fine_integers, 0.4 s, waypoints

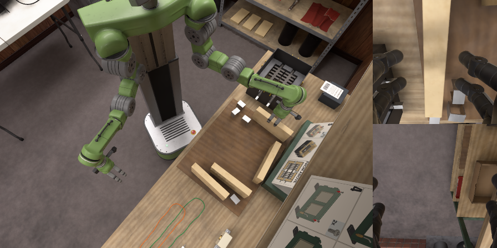R 374 -463 157, 0 0 -100, 89 46 0, 126, tips 18 -74 147, 18 74 147, -18 74 147, -18 -74 147. L 530 428 151, 0 1 -100, 32 -95 -1, 63, tips 19 34 147, 18 -45 147, -18 -44 147, -18 34 147. Base. Camera 790 -216 1305, -36 16 -92, 46 89 -3
37368,-46274,15651,16235,26857,9,12610,1842,-7384,14667,1842,7366,14673,-1842,7366,14673,-1842,-7366,14673,52993,42790,15075,-30934,-5115,40,6296,1870,3445,14704,1842,-4451,14696,-1842,-4384,14653,-1842,3402,14691,0,0,0

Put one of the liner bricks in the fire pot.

37430,-46200,15656,16220,26839,13,12610,1842,-7381,14669,1842,7362,14675,-1842,7362,14675,-1842,-7362,14675,53077,42864,13200,-30901,-5095,57,4715,1870,3045,14704,1842,-3166,14698,-1842,-3064,14655,-1842,3052,14691,7,15,-9
